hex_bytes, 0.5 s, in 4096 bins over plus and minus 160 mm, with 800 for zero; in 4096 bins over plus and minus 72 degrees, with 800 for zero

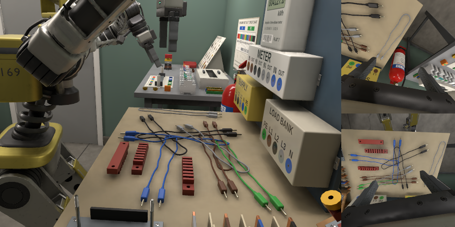R -6 53 737, 0 100 0, -22 0 97, 110. L -54 137 1027, 46 88 10, -22 0 97, 110. Base. Camera 334, 1 32 95, 100 -4 0

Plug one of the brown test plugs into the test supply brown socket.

7FD80A80080080080000080080080080080080000086A7F26EB
